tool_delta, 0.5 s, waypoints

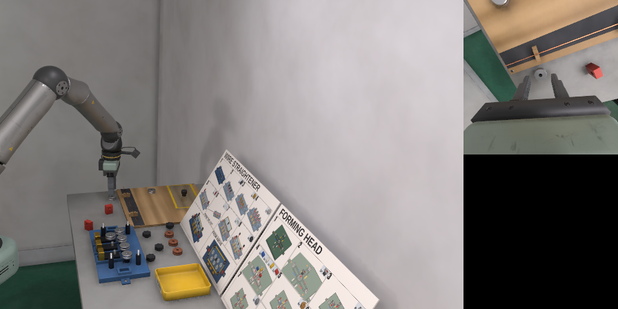R -387 775 1717, 0 100 0, 9 0 -100, 43. Base. Camera 807, 2 33 94, 100 -7 0

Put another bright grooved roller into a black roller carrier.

R500499529500499501500 B500500500
